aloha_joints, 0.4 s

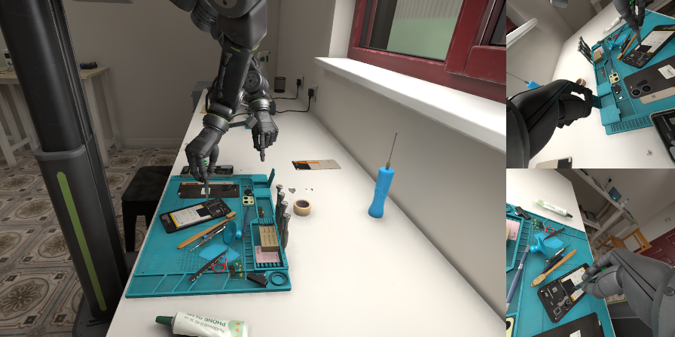R joints 64 35 -132 99 -103 72 36, 246 -260 849, -1 -3 -100, -78 -63 3, 2, tips 12 32 104, 20 46 106, 5 46 106, -8 34 52, -18 34 47. L joints 59 -2 -120 53 114 -18 -44, 421 -119 842, -6 0 -100, -13 99 1, 0, tips 28 -65 79, 24 -89 104, 5 -33 54, -8 -32 49, -18 -31 46. Torso joints 923. Base. Camera 189 -866 1180, 25 86 -45, 96 -26 2
[1.024, -0.040, -2.102, 0.931, 1.981, -0.315, -0.773, 0.00, 0.028, -0.065, 0.079, 0.024, -0.089, 0.104, 0.005, -0.033, 0.054, -0.008, -0.032, 0.049, -0.018, -0.031, 0.046, 1.113, 0.614, -2.304, 1.721, -1.798, 1.262, 0.630, 0.02, 0.012, 0.032, 0.104, 0.020, 0.046, 0.106, 0.005, 0.046, 0.106, -0.008, 0.034, 0.052, -0.018, 0.034, 0.047, 0.923, 0.000, 0.000, 0.000]

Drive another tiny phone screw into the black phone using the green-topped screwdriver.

[1.024, -0.040, -2.102, 0.930, 1.982, -0.315, -0.774, 0.00, 0.028, -0.065, 0.079, 0.024, -0.092, 0.102, 0.005, -0.033, 0.054, -0.008, -0.032, 0.049, -0.018, -0.031, 0.046, 1.110, 0.610, -2.302, 1.711, -1.796, 1.260, 0.625, 0.00, 0.012, 0.037, 0.103, 0.020, 0.044, 0.105, 0.005, 0.043, 0.104, -0.008, 0.034, 0.052, -0.018, 0.034, 0.047, 0.923, 0.000, 0.000, 0.000]
